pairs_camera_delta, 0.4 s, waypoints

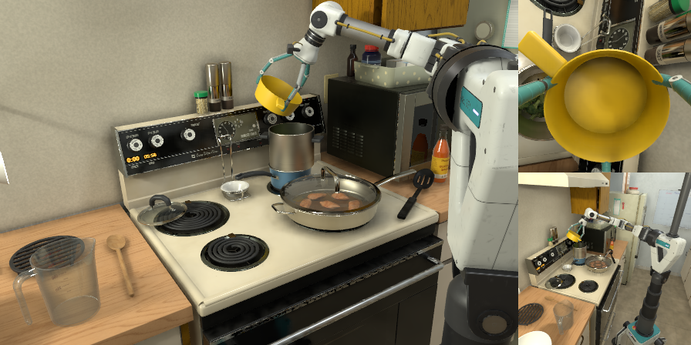R 66 -254 1429, -47 70 55, -15 -67 72, 143, tips 0 -74 200, 67 42 200, -67 42 199. Base. Camera 601, -4 -93 -37

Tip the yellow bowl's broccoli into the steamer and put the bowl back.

position x=+113 y=+5 z=+42 rotation rx=-0.6 ry=-6.1 rz=-24.1 grip=-15 thumb thumb_x=-1 thumb_y=+17 thumb_z=+2 index index_x=-33 index_y=-14 index_z=+2 middle middle_x=+36 middle_y=-14 middle_z=+2 | base forward=+0 left=+0 turn_left=+0.0
